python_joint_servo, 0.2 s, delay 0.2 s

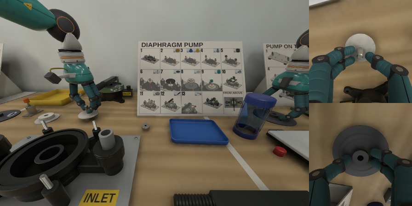R joints 87 71 -98 67 -72 67 -5, 534 -450 21, 1 0 -100, -96 -26 -1, 36, tips 0 -27 145, 12 27 146, -12 27 146. L joints 99 58 -102 84 -75 67 116, 529 238 46, 0 -1 -100, 27 96 -1, 19, tips 0 18 145, 12 -18 146, -12 -18 146. Torso joints 479. Base. Head 0 25. Camera 200 0 215, 91 0 -42, 0 -100 0
right.servo_j([1.520, 1.236, -1.709, 1.171, -1.257, 1.163, -0.086])
right.gripper.move(0.036)
right.move_thumb(0.000, -0.027, 0.145)
right.move_index(0.012, 0.027, 0.146)
right.move_middle(-0.012, 0.027, 0.146)
left.servo_j([1.731, 1.007, -1.773, 1.464, -1.313, 1.165, 2.032])
left.gripper.move(0.019)
left.move_thumb(0.000, 0.018, 0.145)
left.move_index(0.012, -0.018, 0.146)
left.move_middle(-0.012, -0.018, 0.146)
torso.move(0.479)
base.move(0.000, 0.000, 0.000)
head.move(0.000, 0.438)

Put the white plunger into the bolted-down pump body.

right.servo_j([1.519, 1.237, -1.709, 1.172, -1.258, 1.158, -0.085])
right.gripper.move(0.016)
right.move_thumb(0.000, -0.021, 0.146)
right.move_index(0.012, 0.021, 0.147)
right.move_middle(-0.012, 0.022, 0.147)
left.servo_j([1.733, 1.007, -1.772, 1.464, -1.312, 1.167, 2.033])
left.gripper.move(0.006)
left.move_thumb(0.000, 0.012, 0.145)
left.move_index(0.012, -0.012, 0.146)
left.move_middle(-0.012, -0.012, 0.146)
head.move(0.002, 0.437)
